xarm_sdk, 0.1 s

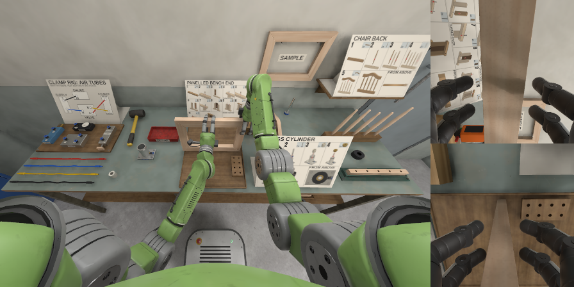R 615 -151 214, 0 7 -100, -100 -1 0, 40, tips 19 -28 147, 18 28 147, -18 28 147, -18 -28 147. L 608 26 260, 100 -9 0, 0 -1 100, 66, tips 19 41 147, 18 -41 146, -18 -41 146, -18 41 146. Base. Head 0 54. Camera 107 0 784, 58 0 -81, 0 -100 0
right.set_servo_cartesian([615.3, -151.4, 214.0, -179.9, 3.8, -89.3])
right.set_gripper_position(269)
right.move_thumb(18.6, -28.1, 146.9)
right.move_index(18.4, 27.8, 146.5)
right.move_middle(-18.4, 27.9, 146.6)
right.move_ring(-18.4, -27.7, 146.7)
left.set_servo_cartesian([607.5, 25.7, 259.9, 90.2, -0.6, 85.0])
left.set_gripper_position(446)
left.move_thumb(18.5, 41.2, 146.8)
left.move_index(18.4, -40.9, 146.3)
left.move_middle(-18.4, -40.7, 146.3)
left.move_ring(-18.4, 40.6, 146.5)
base.move(0.0, 0.0, 0.0)
head.move(0.1, 54.1)

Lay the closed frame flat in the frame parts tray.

right.set_servo_cartesian([614.9, -150.9, 214.3, -179.9, 3.8, -89.3])
right.set_gripper_position(270)
right.move_thumb(18.6, -28.0, 147.0)
right.move_index(18.4, 28.2, 146.6)
right.move_middle(-18.4, 28.3, 146.9)
right.move_ring(-18.4, -27.5, 146.7)
left.set_servo_cartesian([607.3, 25.7, 260.1, 90.2, -0.6, 85.0])
left.set_gripper_position(430)
left.move_thumb(18.5, 38.8, 146.8)
left.move_index(18.4, -38.4, 146.3)
left.move_middle(-18.4, -38.2, 146.4)
left.move_ring(-18.4, 38.2, 146.5)
base.move(0.1, -0.1, 0.0)
